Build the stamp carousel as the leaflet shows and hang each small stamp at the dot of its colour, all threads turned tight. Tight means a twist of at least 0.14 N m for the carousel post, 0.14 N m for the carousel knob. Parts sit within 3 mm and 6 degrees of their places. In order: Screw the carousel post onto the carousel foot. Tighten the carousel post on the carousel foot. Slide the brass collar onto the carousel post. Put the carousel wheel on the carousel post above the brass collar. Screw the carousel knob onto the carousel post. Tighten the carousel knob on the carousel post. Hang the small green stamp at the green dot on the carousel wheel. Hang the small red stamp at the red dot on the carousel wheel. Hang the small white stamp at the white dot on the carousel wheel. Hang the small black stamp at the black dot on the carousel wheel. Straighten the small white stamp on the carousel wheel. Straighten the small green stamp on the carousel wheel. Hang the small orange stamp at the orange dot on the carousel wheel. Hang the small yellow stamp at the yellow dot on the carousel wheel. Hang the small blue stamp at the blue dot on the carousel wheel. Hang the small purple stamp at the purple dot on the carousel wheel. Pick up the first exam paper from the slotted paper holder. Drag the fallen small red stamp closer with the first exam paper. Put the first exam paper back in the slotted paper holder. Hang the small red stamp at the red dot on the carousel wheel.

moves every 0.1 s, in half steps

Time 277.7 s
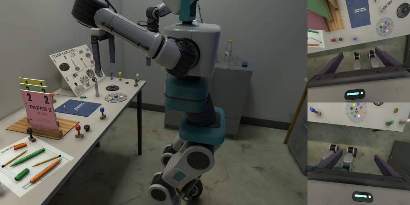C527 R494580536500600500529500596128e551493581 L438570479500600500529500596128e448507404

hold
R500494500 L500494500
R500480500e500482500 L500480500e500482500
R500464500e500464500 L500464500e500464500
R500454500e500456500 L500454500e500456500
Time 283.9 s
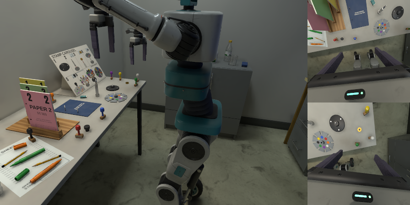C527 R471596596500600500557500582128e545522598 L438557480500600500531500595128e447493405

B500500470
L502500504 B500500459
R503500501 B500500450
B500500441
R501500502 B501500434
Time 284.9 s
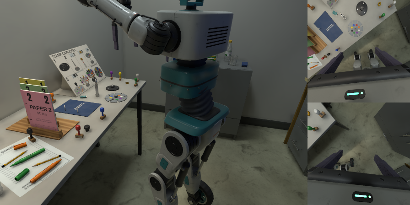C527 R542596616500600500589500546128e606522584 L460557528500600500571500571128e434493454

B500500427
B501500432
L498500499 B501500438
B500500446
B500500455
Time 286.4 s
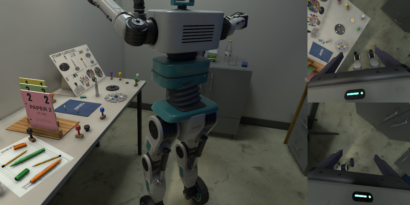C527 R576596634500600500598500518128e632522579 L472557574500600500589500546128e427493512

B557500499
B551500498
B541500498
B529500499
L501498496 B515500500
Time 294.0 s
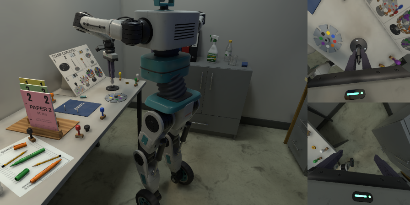C527 R510596663500600500587500550128e579523633 L423620581500600500436500577018e406524513

L500506500
L500510500
L500510500
L502510501
L502510501
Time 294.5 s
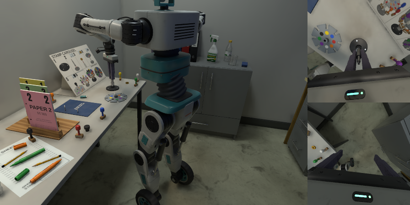C527 R510596663500600500587500550128e579523633 L423623581500600500436500577018e406526514

L500510500
L500514500
L500518500
L500500500
hold
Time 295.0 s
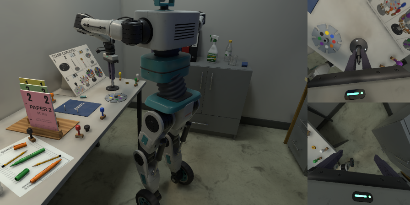C527 R510596663500600500587500550128e579523633 L423623581500600500436500577018e406526514

hold
hold
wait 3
L501502498
L501504498
L501506498
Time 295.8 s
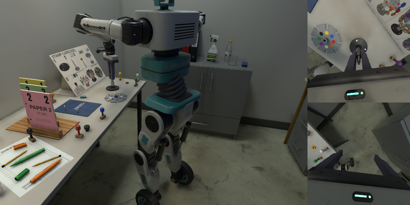C527 R510596663500600500587500550128e579523633 L423623581500600500436499577018e406526514

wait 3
L500506500
hold
L503506500
L504506498
L502506497
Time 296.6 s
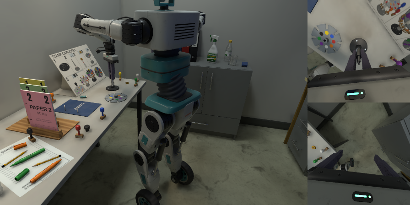C527 R510596663500600500587500550128e579523633 L423623581499600500436499577018e406526514

hold
L501506496
hold
L498506496
hold
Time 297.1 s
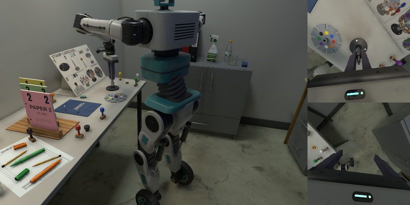C527 R510596663500600500587500550128e579523633 L423623581500600501436499577018e405526513

L497508498
L498506499
L497506500
hold
L499508502
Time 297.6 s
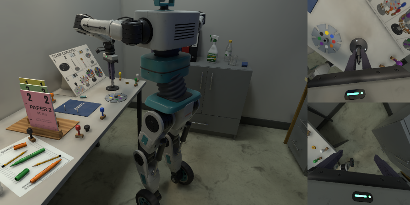C527 R510596663500600500587500550128e579523633 L423623581500600500436500577018e406526514

L500506503
hold
L503506502
hold
L504506501
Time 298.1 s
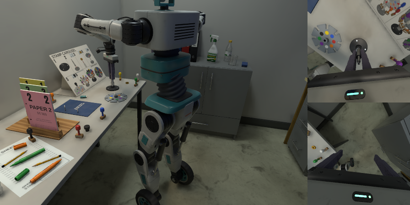C527 R510596663500600500587500550128e578523633 L423623581499600500436500577018e406526514

L506506499
hold
L507504498
L507506495
hold
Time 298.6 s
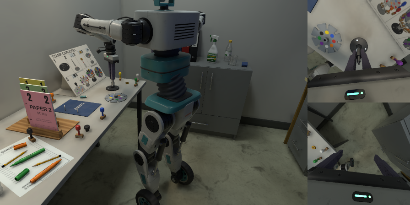C527 R510596663500600500587500550128e579523633 L423623581499600500436499577018e406526514

L498506496
L495506493
L493506492
L492506494
L491506495
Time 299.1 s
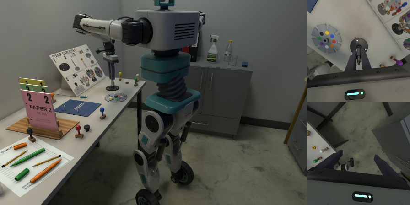C527 R510596663500600500587500550128e579523633 L423623580500600501436499577018e405526513

L490508497
L491506498
L497502500
L500500500
L500504500500500500500
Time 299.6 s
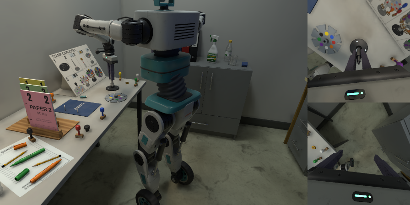C527 R510596663500600500587500550128e579523633 L422624580500600500436500577018e405527513

L500506500
L498506499
L498508499500498500500
L498510499
L498510499501500498500
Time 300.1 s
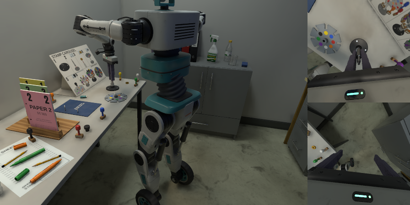C527 R510596663500600500587500550128e579523633 L422625581501600501436500577018e405528513

hold
hold
L501508498498500499500
L501508498497500500500
hold
L500500500500500500500
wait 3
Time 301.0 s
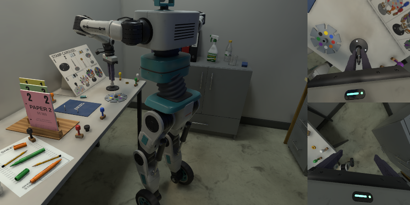C527 R510596663500600500587500550128e579523633 L422625581501600501436500577018e405528513

hold
L500500500500548500500
L500500500500594500500
L500500500500610500500e502506501
L500500497500612500500
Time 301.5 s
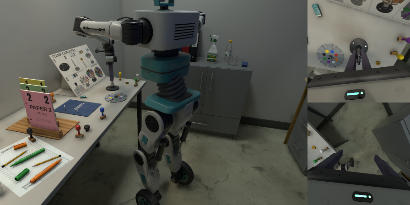C527 R510596663500600500587500550128e579523633 L422625581501600500497500600018e405529513

L500500497500614500500
L500500497500614500500e500500503
L500500497500612500500
L498500496500612500500
L498500496500612500500e498504496
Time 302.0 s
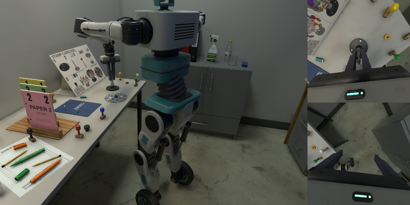C527 R510596663500600500587500550128e579523633 L422625581501600499586500551018e405531513

L498500496500612500500
L497500495500614500500
L495498496500614500500e498502499
L495498496500612500500
L495498496500612500500e498498499
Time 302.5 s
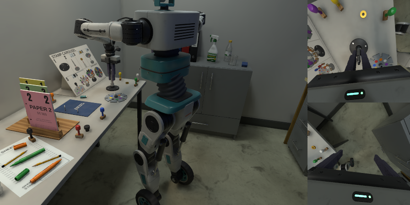C527 R510596663500600500587500550128e579523633 L422625581499600499587500450018e405532513

L494498498500612500500
L494498498500612500500e496498492
L494498498500612500500
L493498499500614500500e497500495
L493498499500614500500
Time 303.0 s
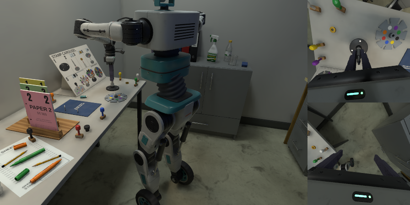C527 R510596663500600500587500550128e579523633 L422625581499600500498500400018e405532512

L494498501500612500500e496498492
L494498501500612500500
L494498501500612500500e498502496
L496498502500612500500
L496498502500612500500e498498496
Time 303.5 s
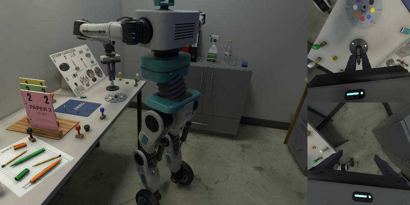C527 R510596663500600500587500550128e578523633 L422625581499600501417500444018e404533511

L496498502500612500500
L498498503500606500500
L498498503500566500500
L498498503500524500500
Le502492504
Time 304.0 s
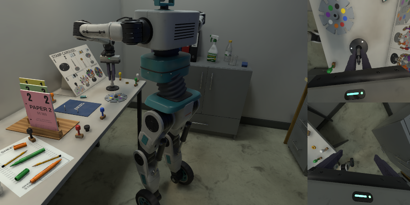C527 R510596663500600500587500550128e578523633 L422625581500600501401500513018e404534511

hold
hold
L500500500500500500500
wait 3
L500500500500500500511
hold
hold
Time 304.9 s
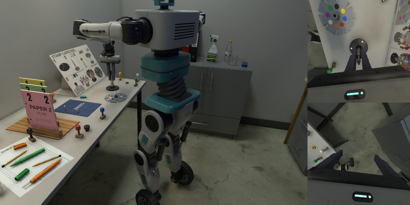C527 R510596663500600500587500550128e578523633 L422625581500600501401500514023e404533511

hold
L500500500500496500500
L499500502500460500500
L499500502500416500500
L499500502500394500500e502496504
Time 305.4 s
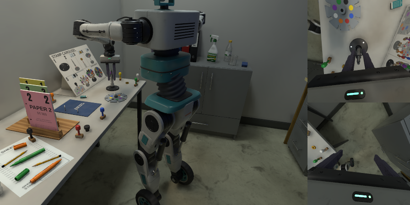C527 R510596663500600500587500550128e579522633 L422625581500600501402500482029e404533511

L497500500500390500500
R500500500 L499498502500388500500
L500500500500388500500e502494501
L501500498500388500500
L500500500500388500500
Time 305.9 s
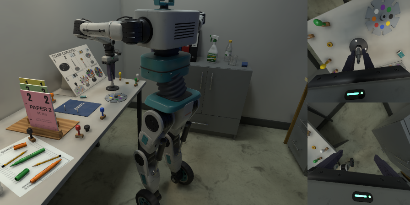C527 R510596663500600500587500550128e578522633 L422625581499600501467500406029e405532512

L500502500500388500500e502500504
L500500500500388500500
L501498498500388500500
L500498497500388500500e502494504
L498500499500388500500
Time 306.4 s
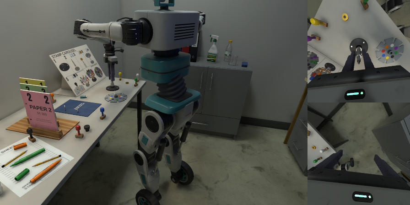C527 R510596663500600500587500550128e579523633 L422625580499600499566500425029e405532512

L500500500500390500500
L501502498500390500500e500502500
L500500500500388500500
L500500500500388500500e502494504
L500500500500388500500
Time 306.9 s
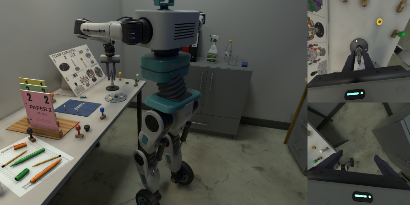C527 R510596663500600500587500550128e579523633 L422625580500600499598501519029e405532513

L500500500500388500500
L500500500501388498500e498496499
L500500500501388498500
L500498500500388500500
L501500498500390500500e500494503
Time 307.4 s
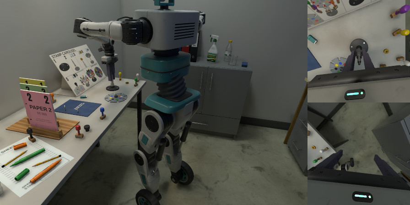C527 R510596663500600500587500550128e579523633 L422625580501600499531500595029e405531512

L500500500500390500500
L502500501500388500500
L500500500501388498500e498494499
L500500500501388498500
L500500500500390500500
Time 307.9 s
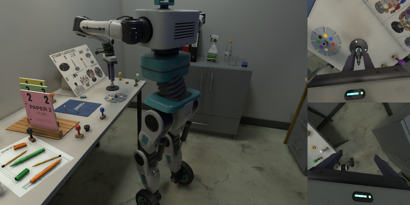C527 R510596663500600500587500550128e578522633 L422625581501600501433500574029e405529512

L500502500500426500500e500496503
L500500500500472500500
hold
L500500500500500500500
L500500500500500500479
hold
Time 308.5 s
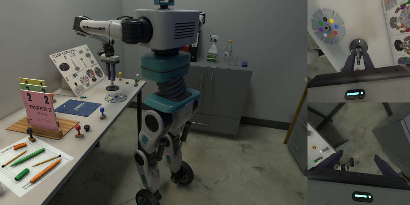C527 R510596663500600500587500550128e578522633 L422625580501600501412500548029e405529512

hold
hold
L499500502500504500500
L499500502500538500500
L499500502500582500500
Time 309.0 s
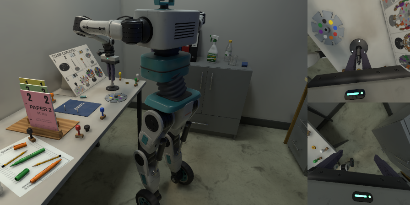C527 R510596663500600500587500550128e578522633 L422625580501600501419500558018e405529512

L499500502500606500500e500504500
L500500500500610500500
L500500500500612500500
L500500500500612500500e502502504
L500500497500612500500
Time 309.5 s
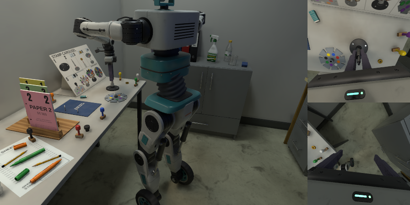C527 R510596663500600500587500550128e579523633 L422625581501600500508500600018e405531512

L500500497500612500500
L500500497500612500500e500504500
L500500497500612500500
L498500496500612500500e500498500
L498500496500612500500
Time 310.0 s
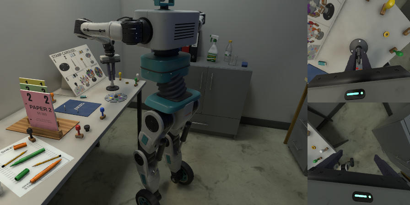C527 R510596663500600500587500550128e579522633 L422625581501600499586500552018e405531513

L498500496500612500500
L497500495500612500500e498500499
L497500495500612500500
L495500496500612500500
L495500496500612500500e496500492
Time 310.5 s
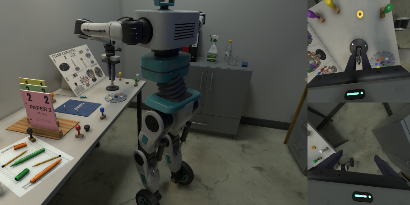C527 R510596663500600500587500550128e579523633 L423625581499600499581500442018e405532513

L494500495500610500500
L492500497500610500500
L492500497500612500500e497496495
L494500498500612500500e497496495
L493500499500612500500
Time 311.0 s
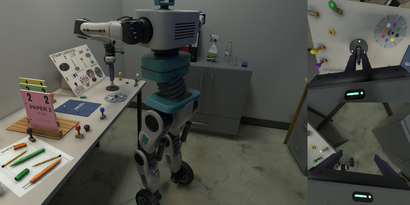C527 R510596663500600500587500550128e578523633 L423625581499600500490500401018e405532512

L493500499500612500500e496498492
L493500499500612500500
L494500501500612500500
L494500501500610500500
L494500501500610500500e498496496
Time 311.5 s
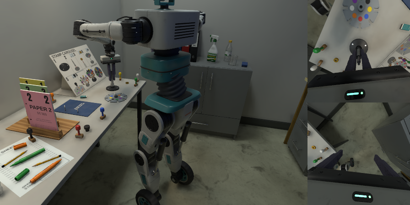C527 R510596663500600500587500550128e578522633 L423625580500600501408500460018e404533511

L496500502500608500500
L496500502500574500500
L496500502500530500500
hold
hold
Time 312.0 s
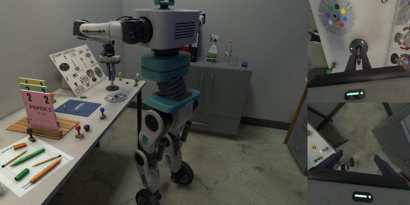C527 R510596663500600500587500550128e578522633 L422625580500600501401500513018e404533511

L500500500500500500500
hold
hold
hold
L500500500500500500511
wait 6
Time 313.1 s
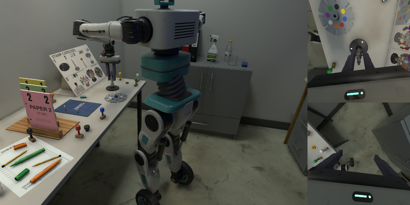C527 R510596663500600500587500550128e578522633 L422625580500600501401500514029e404533511

L499500502500470500500
L499500502500424500500
L497500500500396500500e500498500
L497500500500390500500
L500500500500388500500
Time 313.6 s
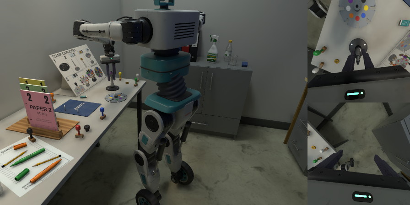C527 R510596663500600500587500550128e578522633 L422625581499600501415500448029e404533511

L500500500500388500500e502496501
L500500500500388500500
L500500500500388500500
L501502498500388500500e502498504
L498500499500388500500
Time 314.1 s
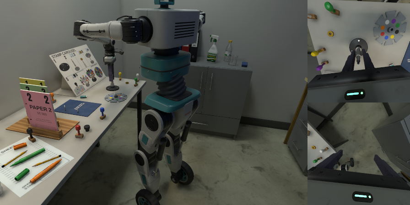C527 R510596663500600500587500550128e578522633 L422625580499600500504500400029e405533512

L500500500500390500500
L500500500500388500500e502498504
L500500500500388500500
L500500500500388500500
L500500500500388500500e502498504
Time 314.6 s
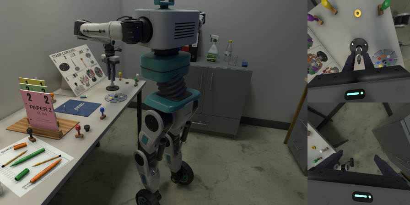C527 R510596663500600500587500550128e578522633 L422625580499600499589501454029e405533512

L501500498498388499500
L500498500500390500500
L500500500500390500500e500496500
L500500500500388500500
L502500501500388500500
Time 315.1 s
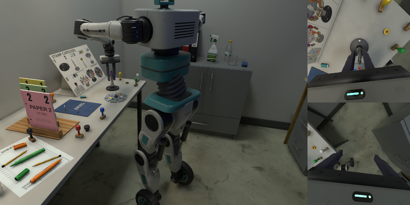C527 R510596663500600500587500550128e578522633 L422625580500600499584500554029e405533512

L500500500500388500500e498498496
L500500500500388500500
L500500500500388500500
L500500500501388498500e497496495
L500500500501388498500
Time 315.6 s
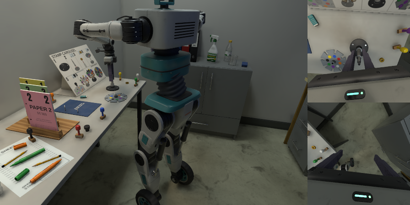C527 R510596663500600500587500550128e578522633 L422625580501600500494500600029e404532512

L502500501500388500500
L500500500500390500500e500494503
L500500500500390500500
L500500500500418500500
L500500500500462500500
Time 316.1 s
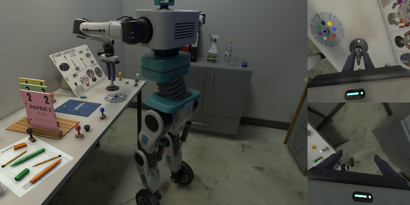C527 R510596663500600500587500550128e578522633 L422625580501600501415500552029e404532511

hold
hold
L500500500500500500479
hold
hold
hold
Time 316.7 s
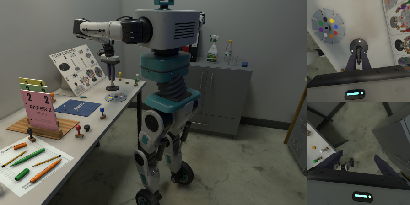C527 R510596663500600500587500550128e578522633 L422625580501600501413500548018e404532511

hold
hold
L499500502500512500500
L499500502500552500500
L499500502500592500500e502500504
L499500502500610500500
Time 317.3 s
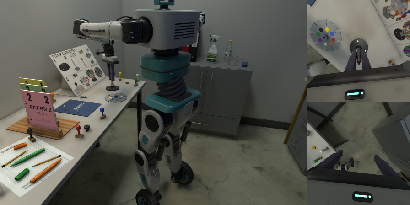C527 R510596663500600500587500550128e578522633 L422625580501600501436500577018e404532511

L500500500500612500500
L500500500500612500500e502498501
L498500499500612500500
L500500497500612500500
L500500497500612500500e500504500
